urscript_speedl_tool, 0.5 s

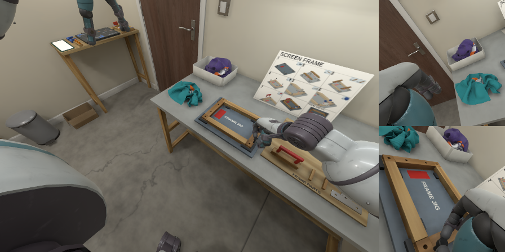R 314 527 334, 0 100 -1, 4 1 100, 4, tips 24 40 132, 27 72 135, 9 56 78. L -270 155 527, 0 100 0, -46 0 -89, 119, tips 21 13 152, 30 -130 154, 6 -130 154. Base. Camera 600, 0 79 62, 100 0 0

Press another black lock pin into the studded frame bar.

speedl(in_tool([0.016, 0.000, 0.010, 0.00, 0.00, 0.00]), a=5) # right
rq_move(255) # right
set_thumb([0.000, 0.000, 0.000]) # right
set_index([0.000, 0.000, 0.000]) # right
set_middle([0.000, 0.000, 0.000]) # right
speedl(in_tool([0.000, 0.000, 0.000, 0.00, 0.00, 0.00]), a=5) # left
rq_move(0) # left
set_thumb([0.000, 0.000, 0.000]) # left
set_index([0.000, 0.000, 0.000]) # left
set_middle([0.000, 0.000, 0.000]) # left
set_base([0.000, 0.000, 0.000])
